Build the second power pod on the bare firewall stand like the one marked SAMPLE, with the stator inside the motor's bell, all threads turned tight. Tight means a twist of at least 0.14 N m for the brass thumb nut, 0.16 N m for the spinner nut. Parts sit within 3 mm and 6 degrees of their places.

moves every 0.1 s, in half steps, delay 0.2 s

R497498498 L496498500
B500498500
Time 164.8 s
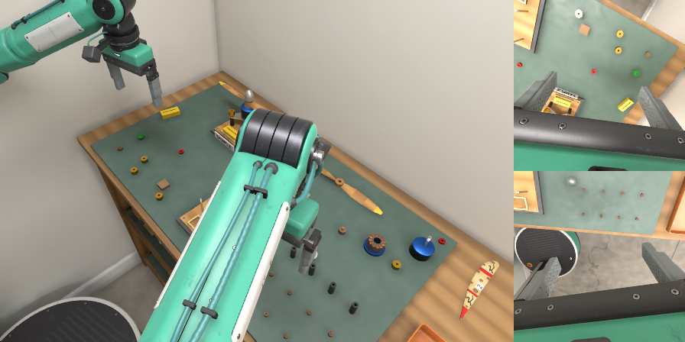C548 R508621322501600500584500446110e470580238 L434624423500600500415500553110e348605427

B501492499
B502483498
B504474497
R505502496 B505466496
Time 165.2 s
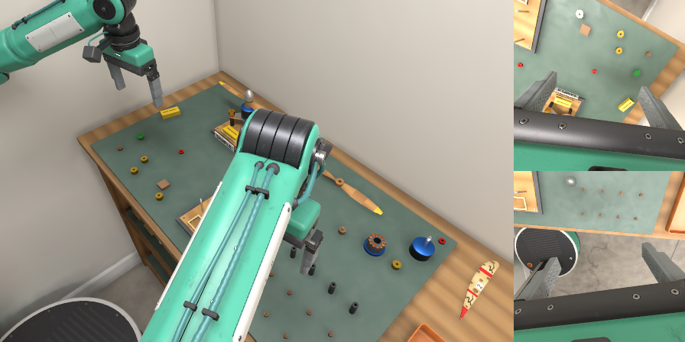C548 R510620320501600500584499446110e472580236 L436624422500600500415500553110e351605426

B506459495
B506453494
B507447494
B507442493
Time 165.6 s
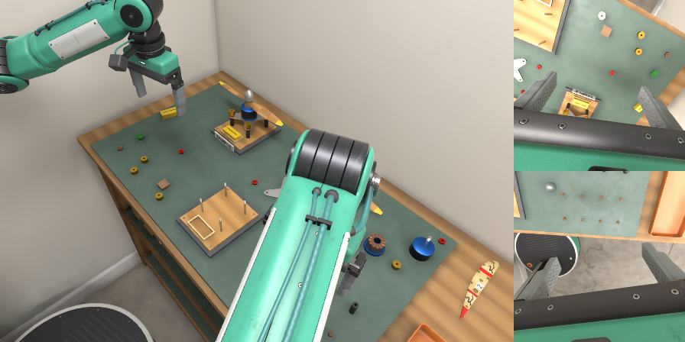C548 R527621311500600500583500445110e486580227 L453624413500600500416500554110e368605419

B508439493
B508437492
L498498499 B508436492
B508436492
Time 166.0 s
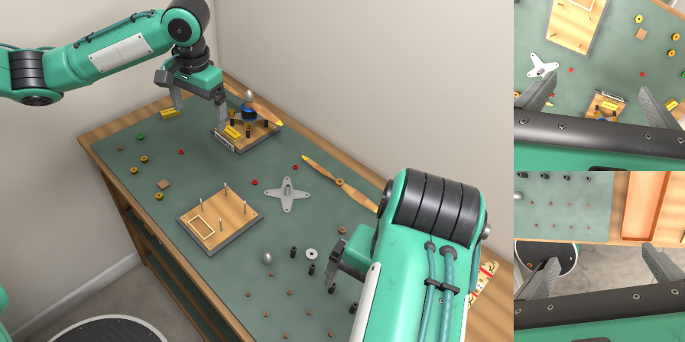C548 R549621296500600500582500443110e507580214 L478624400500600500417500556110e392605407

B508438493
B508441493
B508445493
B507449494
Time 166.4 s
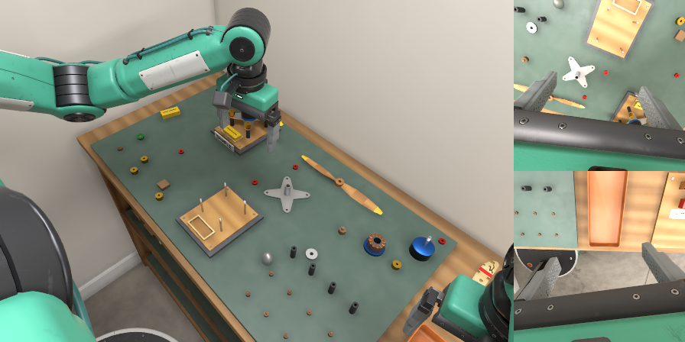C548 R572621280500600500581500441110e528580199 L503624385500600500419500558110e418605395

B506455495
B505462496
B504470496
B503477497
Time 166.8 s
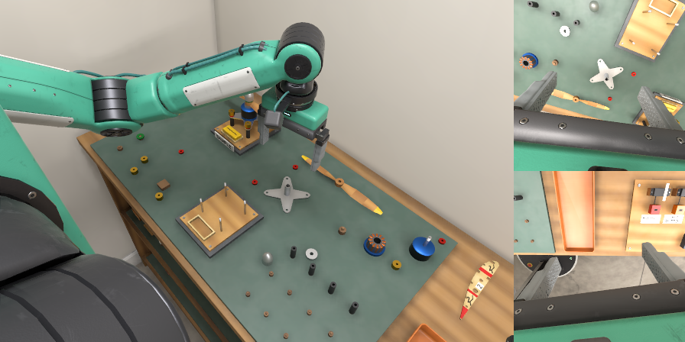C548 R589621268500600500580500440110e544580188 L522624375500600500419500559110e436605386

B502486498
hold
R495496502
hold
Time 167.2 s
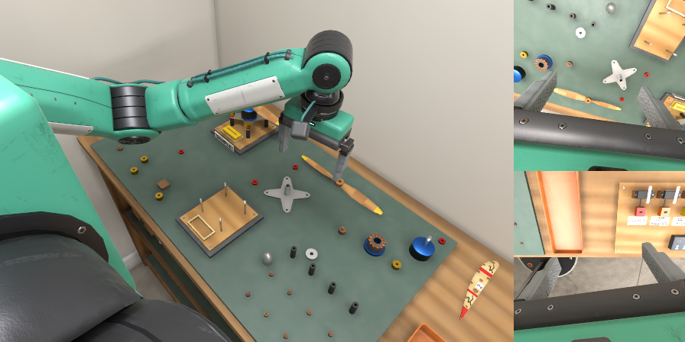C548 R595621264500600500580500440110e549580184 L528624371500600500420500560110e443605383

hold
hold
R498500499
R486498515 L498498499
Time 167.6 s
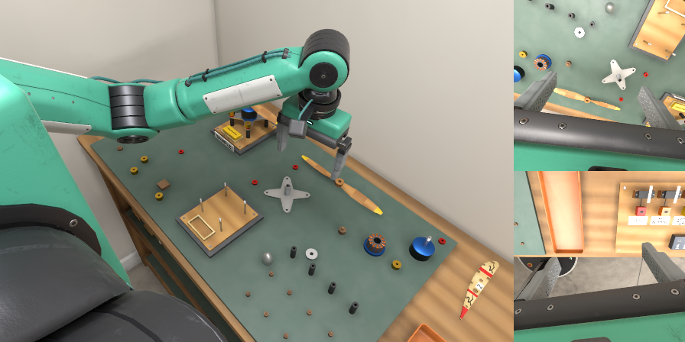C548 R594621265501600500580499440110e549580184 L528624371500600500420500560110e443605382

R470496534
R453498555
R441500571
R439500575
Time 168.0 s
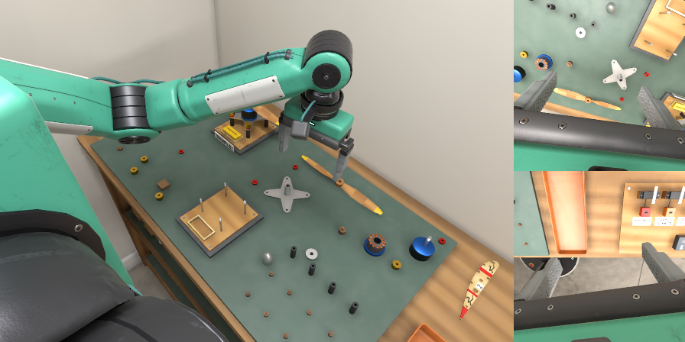C548 R589621271501600500580499440110e552578186 L528624371500600500420500560110e443605383

R443500572e559434540
R447502563e551446541
R452500552e528512543
R456500550e509574549
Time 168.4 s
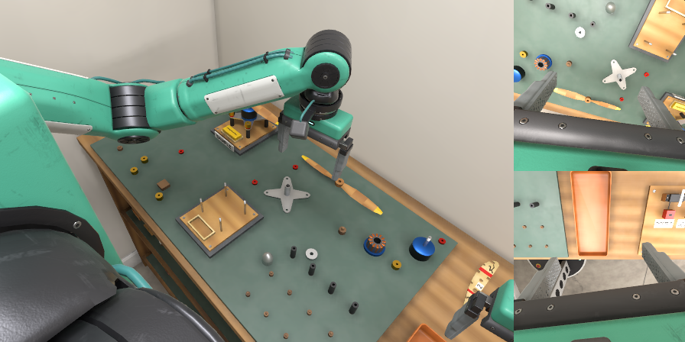C548 R578622286501600499580499440110e563566194 L528624371500600500420500560110e443605382

R451502559e508590562
R444504570e512586579
R436504580e521564590
R433504583500498500500e528540594
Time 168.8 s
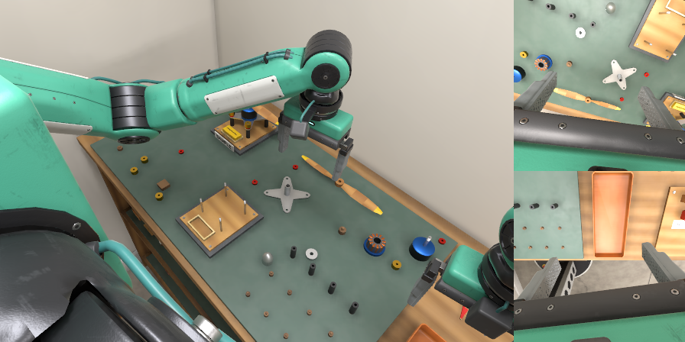C548 R568623297501600500579499439110e566582206 L528624371500600500420500560110e443605382

R435506579e529520592
R436510578e522522591
R444512564e517516579
R460514545e509514555
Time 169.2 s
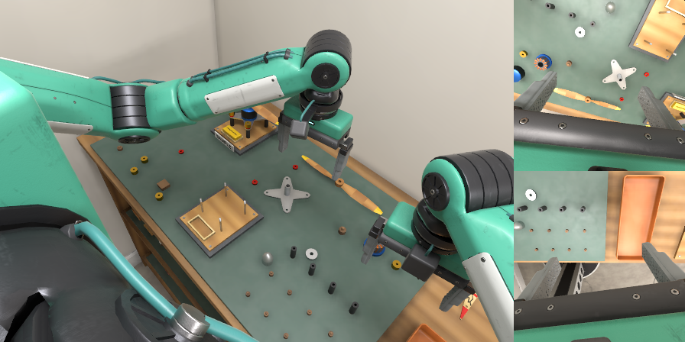C548 R555625314501600499580499440110e571588225 L528624371500600500420500560110e443605382

R477512524e502510532
R488506510
hold
hold
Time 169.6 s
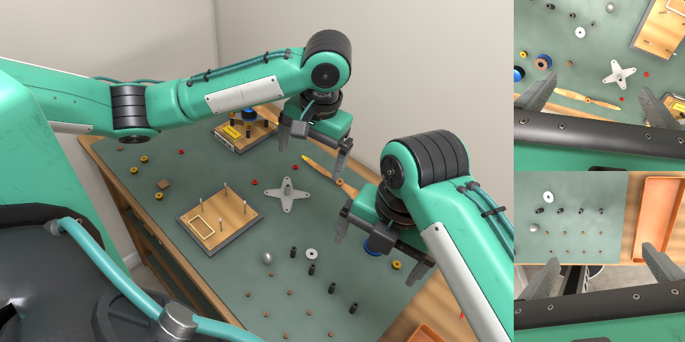C548 R550627321500600499580499440110e572590233 L528624371500600500420500560110e443605382

hold
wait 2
R494496499
hold
hold
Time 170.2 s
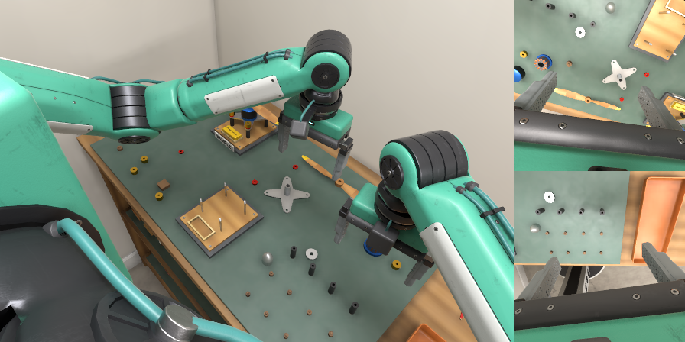C548 R550627321500600500580500440110e572590233 L528624371500600500420500560110e443605382

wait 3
Re502506505 Le505496509
R496496500e504512506 Le505498513
Re505516509 L496496500e506498516
Re505516509 Le506498519
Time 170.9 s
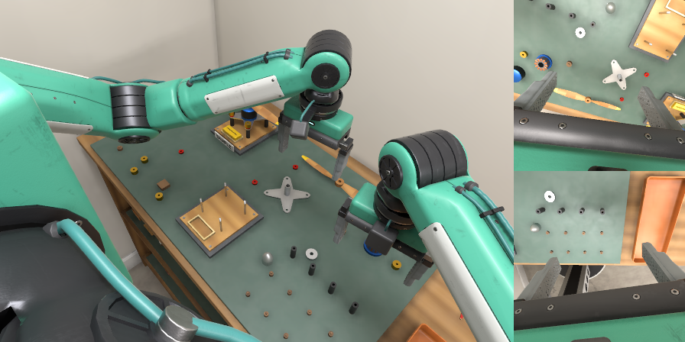C548 R550627321500600500580500440110e572591233 L528624371500600500420500560110e443605384

Re505518509 Le506498521
R498496499e506522510 Le507498521
R498496499e505524512 Le509498522
Re507528512 Le509500522
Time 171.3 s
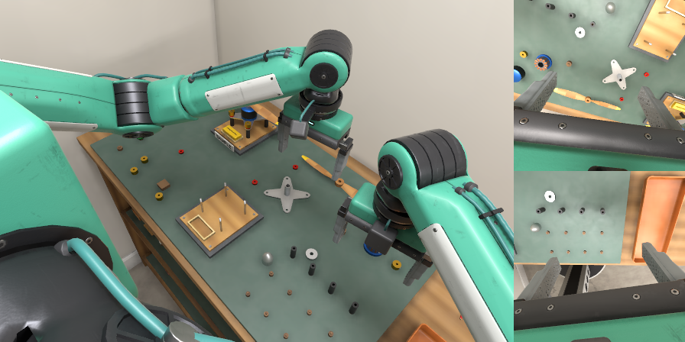C548 R550627321500600500580500440110e573595235 L528624371500600500420500560110e444605388

Re506530514 Le509500522
Re507532517 Le509500522
Re507532517 Le509500522
Re509532518 Le510500520
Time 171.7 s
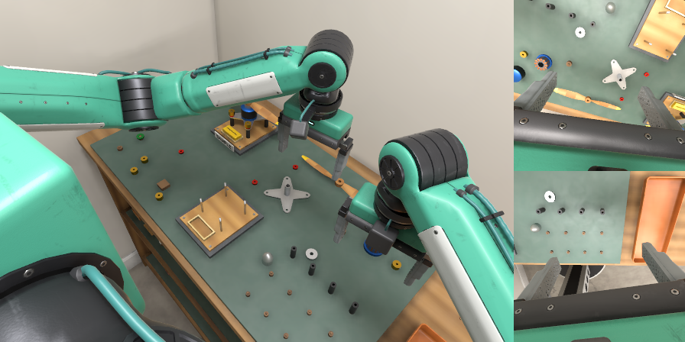C548 R550627321500600500580500440110e575601237 L528624371500600500420500560110e445606393

Re508532520 Le510500520
Re508534520 Le509500518
Re511526519 Le509498518
Re514516516 L497498501e508498515
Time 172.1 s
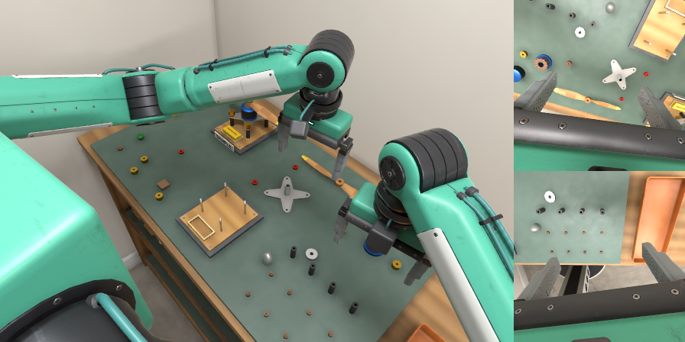C548 R550627321500600500580500440110e576608240 L528624371500600500420500560110e447606397

Re516506512 Le509500513
Re515504510 Le508502511
R498498499e515502510 Le506500510
Re514504509 Le506502510
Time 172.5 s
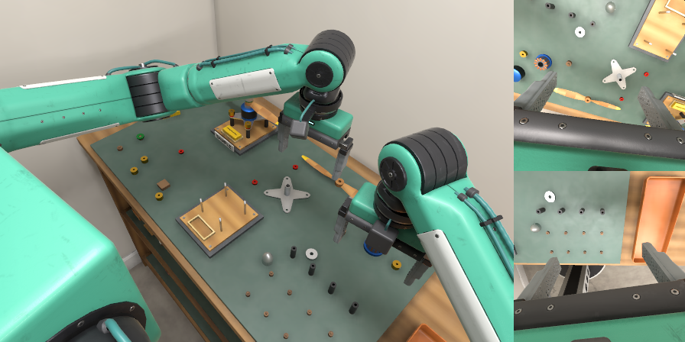C548 R550627321500600500580500440110e579610242 L528624371500600500420500560110e448606400

Re513506511 Le507504508
Re511504510 Le506502505
Re507504508 Le505500504
Re505502507 Le503500504
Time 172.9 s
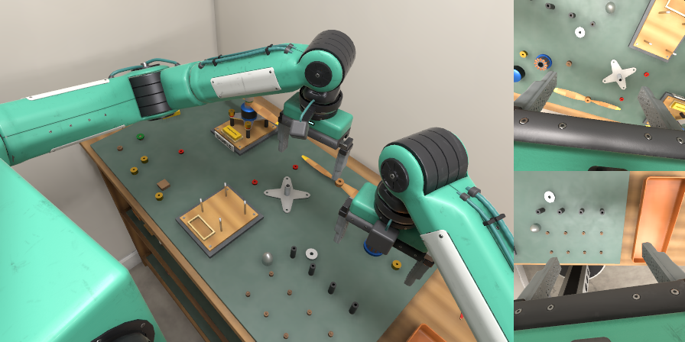C548 R550627321500600500580500440110e582611244 L528624371500600500420500560110e449607402

Re506502505 L496500500e504502502
Re505502504 Le504502502
R498500499e505504504 Le503502499
hold
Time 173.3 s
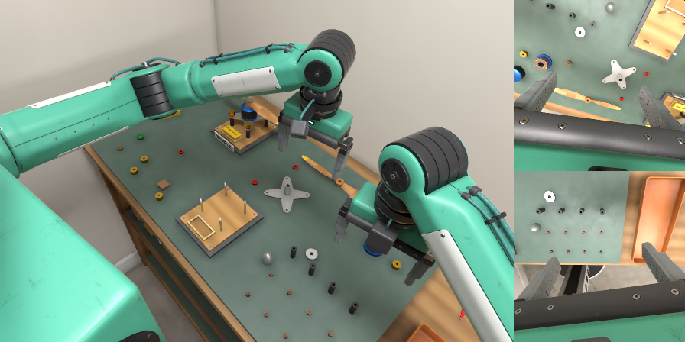C548 R550627321500600500580500440110e583611244 L528624371500600500420500560110e449607403

Re503502504 L496502498e503502499
R496498500
hold
hold
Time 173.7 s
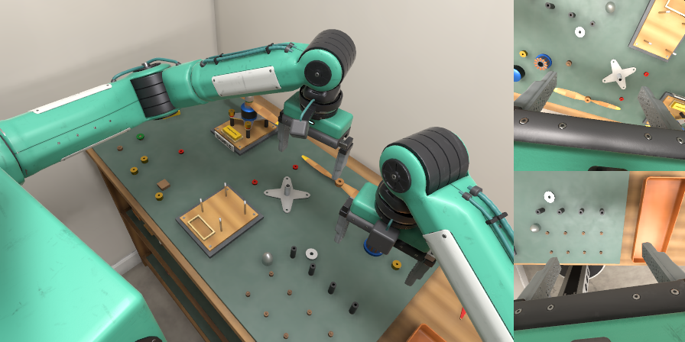C548 R550627321500600500580500440110e584611245 L528624371500600500420500560110e450608403

hold
hold
L482506518500502500460e481490517
L465514536500504500460e458484535
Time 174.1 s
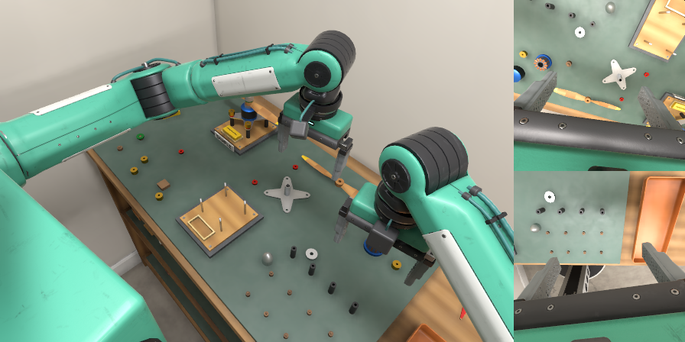C548 R550627321500600500580500440110e584611245 L528624371500600500420500560110e450608403

L444522560500506500460e429474554
L433530574500506500460e409460563
Re500502500 L426534584500508500477e396448563
L425536586500510500500e396454554
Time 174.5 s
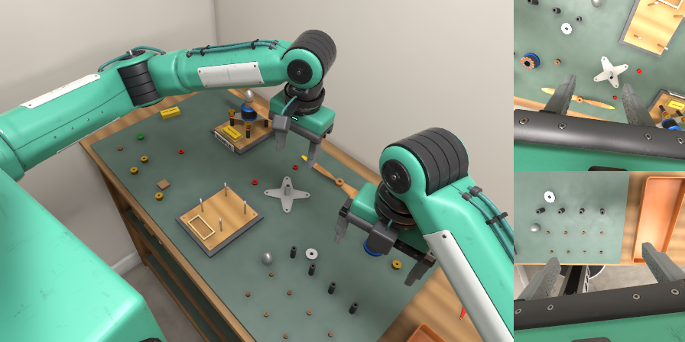C548 R550627321500600500580500440110e584611244 L518629382500600500422500563041e436602414

L425534586498510499500e401478543
L424536583498510499500e408506533
L423536585500510500500e409520527
L425536586500510500500
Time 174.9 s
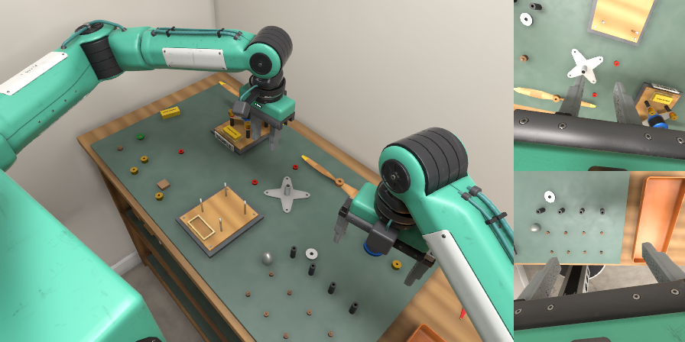C548 R550627321500600500580500440110e584611244 L503637400501600500427501568039e414597423

L425536586500510500500
L424536583499510502500
L426536584500510500500
L426536584502510501500
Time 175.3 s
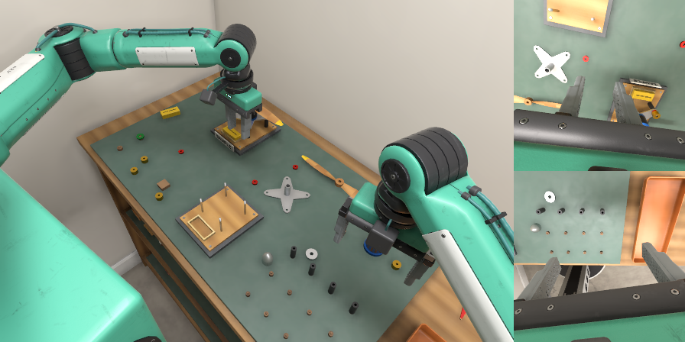C548 R550627321500600500580500440110e584611244 L488645418500600499432501573039e396601427

L425538586502510501500e430508502
L426538584500510500500
L426536584500510500500
L426536584500510500500
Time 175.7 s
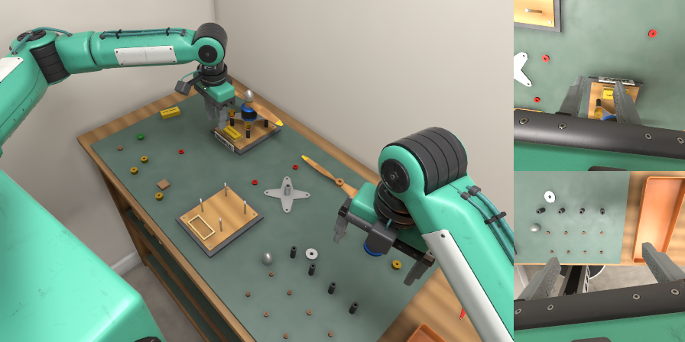C548 R550627321500600500580500440110e584611244 L473653435500600500438500578039e380604427

L426538584500510500500
L426538584500510500500
L427538582502510501500
L427540582502510501500
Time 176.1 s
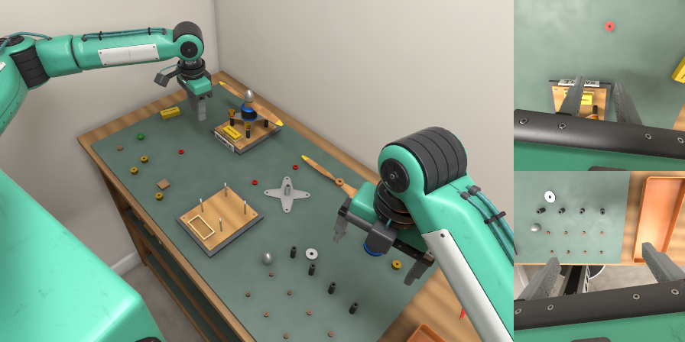C548 R550627321500600500580500440110e584611244 L457661453500600499444501583039e368607426

L427540582502510501500
L428540583501510498500
L429540581501508498500
L432540576500506500500
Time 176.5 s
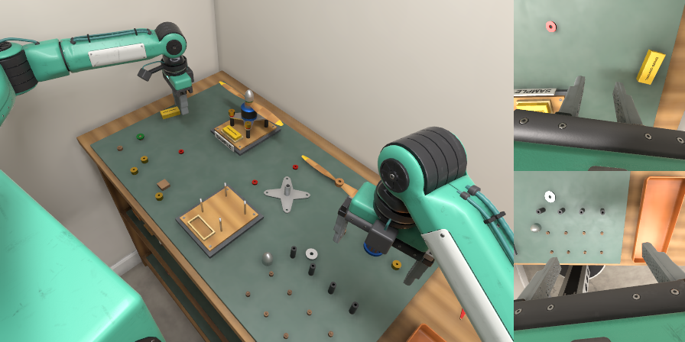C548 R550627321500600500580500440110e584611244 L442669471500600500450500587039e362610424

L448534557502506501500
L466526537
L485512517
L496502505
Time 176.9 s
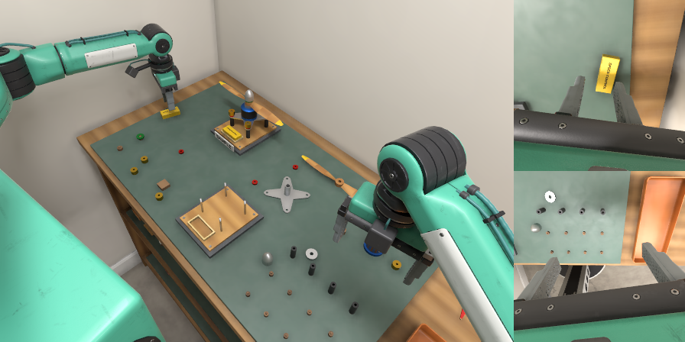C548 R549627321500600500580500440110e584611244 L431677483500600499454501589039e361613423

hold
hold
hold
hold
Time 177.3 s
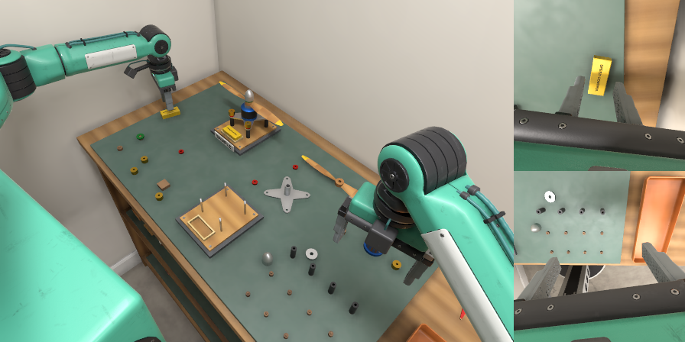C548 R549627321500600500580500440110e584611244 L431678484500600500454500589039e361613423

L500496496
hold
L499496497
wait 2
L499510497e506498501
L499522497
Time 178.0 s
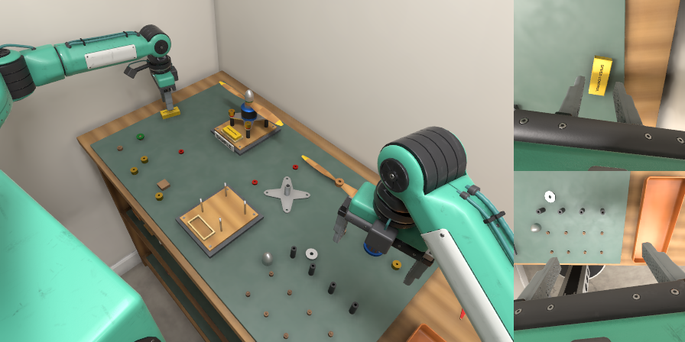C548 R549627321500600500580500440110e584611244 L431677484500600500454500589039e360613423

L498528499
L498526499
L499518497
L499510497
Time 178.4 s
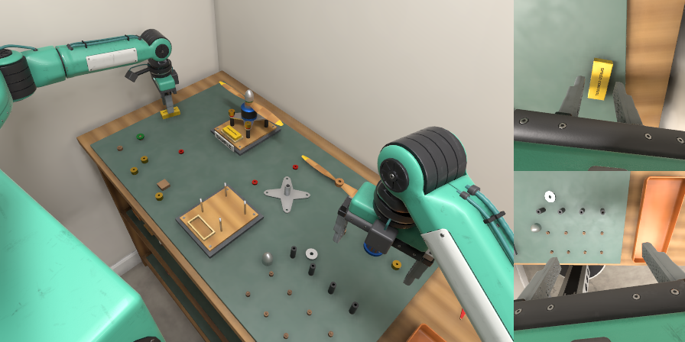C548 R549627321500600500580500440110e584611244 L431682484500600500454500589039e361614423

hold
hold
L499498497500502500461
hold
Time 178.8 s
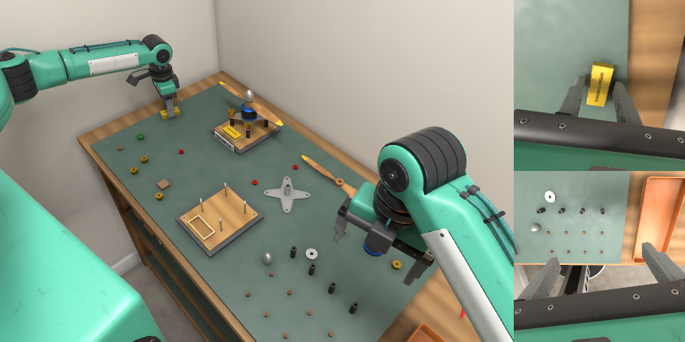C548 R549627321500600500580500440110e584611244 L431684484500600500454500589039e361615423

L499498497500500500500
hold
hold
hold
L502486492500504500500
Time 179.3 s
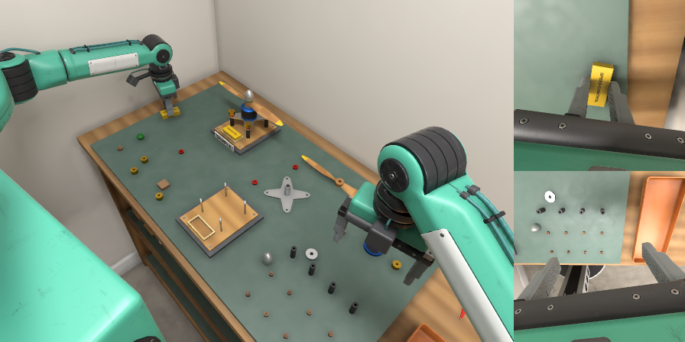C548 R549627321500600500580500440110e584611244 L431685484500600500454500589025e361615423

L505474485500510500500
L510460465500518500500
L516452443500522500500
L524448423500526500500
L529446412498528499500
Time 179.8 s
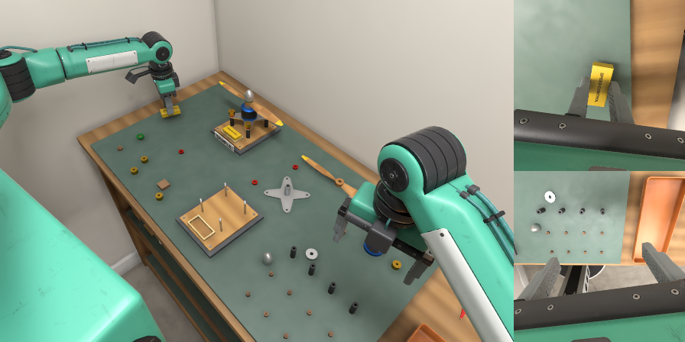C548 R550627321500600500580500440110e584611244 L432679479500600500462500593025e358612423

L532448407498530499500e489482499
L530450406500530500500e491480500
L529454403500530500500
L533456400497530501500
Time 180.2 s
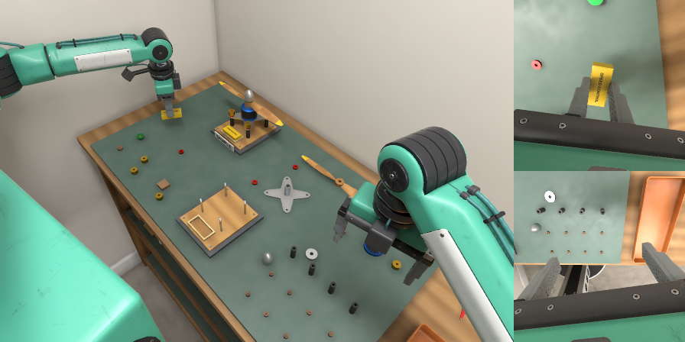C548 R549627321500600500580500440110e584611244 L438669462500600500482500598025e354608422

L533458400497528501500
L534460399498528499500
L534462399498530499500
L534464399498530499500e529492510
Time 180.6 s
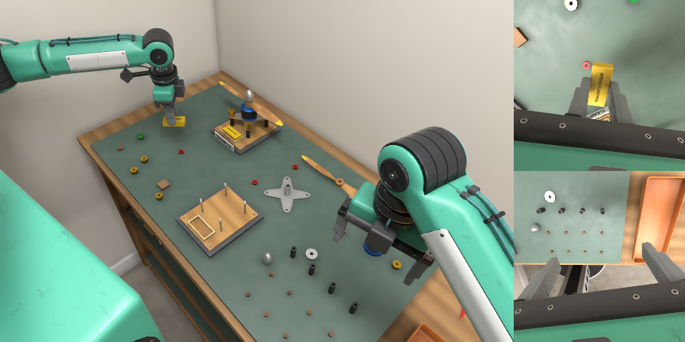C548 R550627321500600500580500440110e584611244 L445660442500600500502500600025e354607422

L534470399500530500500e537490511
L535474397500530500500e543492512
L533476396500530500500
L533480396497528501500
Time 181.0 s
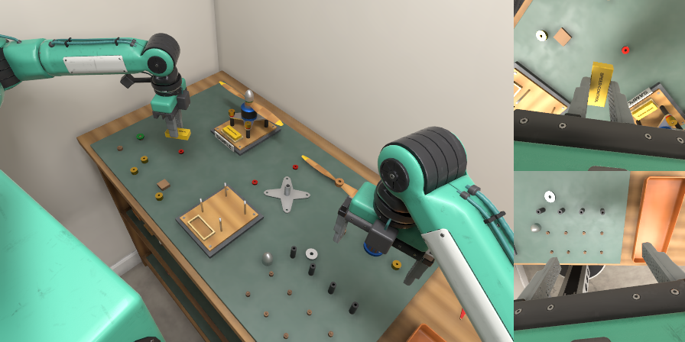C548 R549627321500600500580500440110e584611244 L452654421500600500524499597025e361605424

L534488394497528501500
L536496395500528500500
L533506396500530500500
L531518399498530499500e576512504
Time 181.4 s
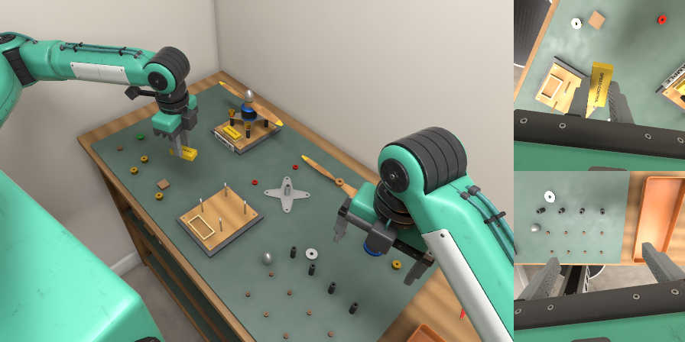C548 R550627321500600500580500440110e584611244 L460650399500600500544500590025e374606427

L529538405498528499500
L526556415500528500500
L521574434500526500500
L513584455499524497500
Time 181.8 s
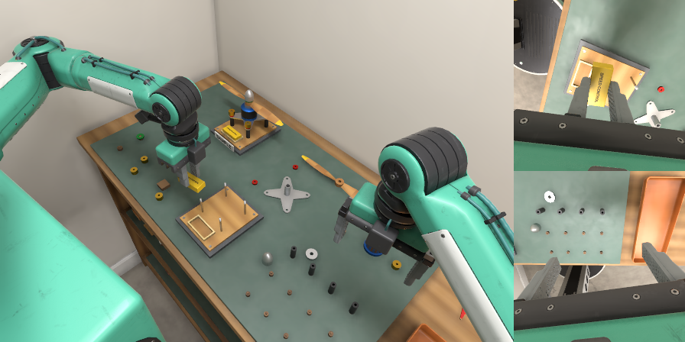C548 R550627321500600500580500440110e584611244 L467656379500600500561500579025e390610427

L503574475499516497500
L499552488500512500500
L497526496500506500500
hold
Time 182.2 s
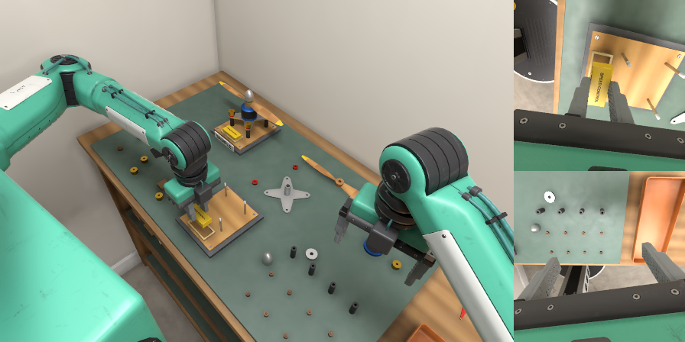C548 R550627321500600500580500440110e584611244 L469672371500600500572500569025e394619425

hold
hold
hold
hold
L496498503
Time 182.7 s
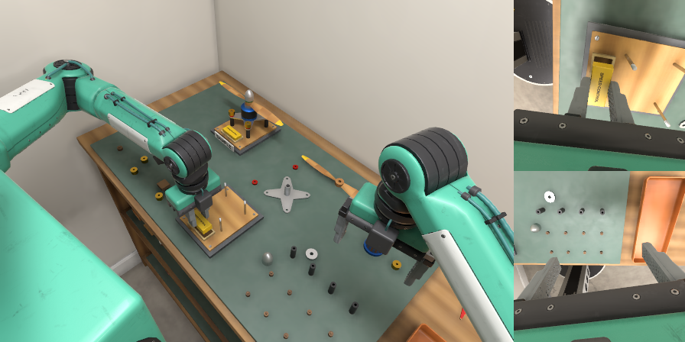C548 R550627321500600500580500440110e584611244 L469674371500600500574500568025e394620425

hold
hold
hold
L498510499500498500500
L498522499
